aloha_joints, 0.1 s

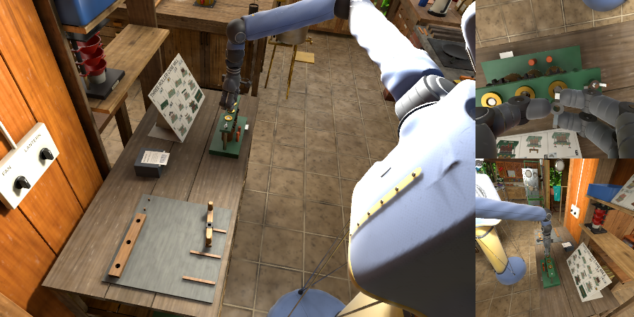R joints 108 64 -122 97 -72 8 38, 723 -547 242, 0 5 -100, 9 100 5, 7, tips 0 -16 159, 15 14 159, -15 14 159. Torso joints 900. Base. Camera 396 560 1116, 16 -67 -73, -95 -31 7
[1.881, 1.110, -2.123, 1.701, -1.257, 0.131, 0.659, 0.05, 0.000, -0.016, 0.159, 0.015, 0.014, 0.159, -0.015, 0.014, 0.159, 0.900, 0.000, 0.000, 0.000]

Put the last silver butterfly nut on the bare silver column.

[1.918, 1.127, -2.159, 1.617, -1.271, 0.157, 0.496, 0.00, 0.000, -0.013, 0.157, 0.015, 0.010, 0.158, -0.015, 0.011, 0.159, 0.899, 0.000, 0.000, 0.000]
